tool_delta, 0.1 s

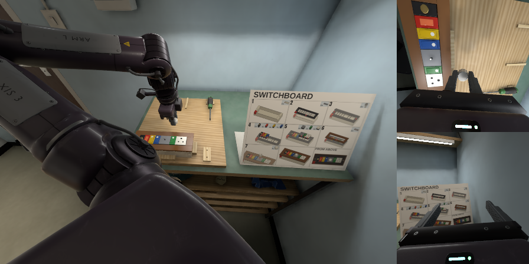R 443 220 80, 36 7 93, 93 -11 -35, 110. L -104 379 424, 2 98 20, 11 -20 97, 25. Base. Head 50 47. Camera 1366, 0 73 68, 100 0 0

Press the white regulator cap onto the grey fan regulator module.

R500500501500500500500 L519450494519500497475 B500500500
